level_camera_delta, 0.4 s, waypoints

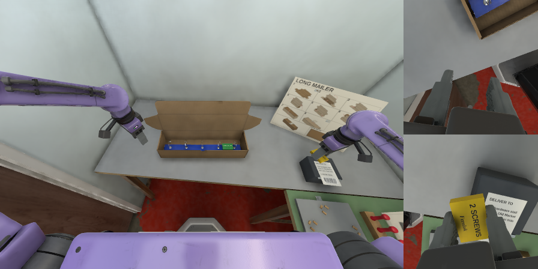R 524 528 289, 1 100 0, 95 -1 31, 38. L -265 469 338, 4 100 1, 79 -2 -61, 45. Base. Head 0 53. Camera 686, 0 80 61, 100 0 0

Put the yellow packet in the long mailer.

R370499521500463501490 L475488605504568496500 B500500500
